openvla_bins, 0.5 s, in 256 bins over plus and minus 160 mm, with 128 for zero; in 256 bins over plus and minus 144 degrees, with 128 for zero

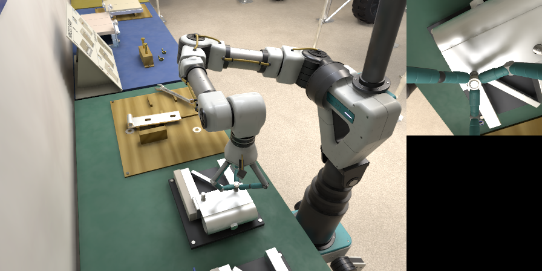R 95 162 835, 0 74 67, -82 -38 42, 14, tips 0 -13 166, 11 7 167, -12 8 166. Base. Camera 730, 0 -75 -66

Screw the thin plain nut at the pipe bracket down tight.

128 129 128 128 171 166 0 128 128 128 128 128 128 128 128 128 128 128 128
